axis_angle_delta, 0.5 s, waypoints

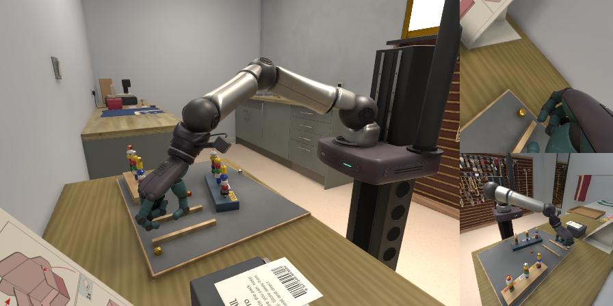R 709 211 47, -1 0 -100, 90 44 -1, 17, tips 17 24 106, 17 70 107, 6 43 74, -10 40 66, -21 39 59. Base. Camera 704 667 334, -27 -92 -30, -96 29 -2

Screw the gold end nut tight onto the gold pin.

position: 2.2 3.6 -2.1; rotation: 0.00 -0.12 0.99 4.3; gripper: 1.8; thumb: 0.0 0.0 0.0; index: 0.0 0.1 0.0; middle: 0.0 0.0 0.0; ring: 0.0 0.1 0.0; little: 0.0 0.0 -0.1
base: 0.0 0.0 0.0
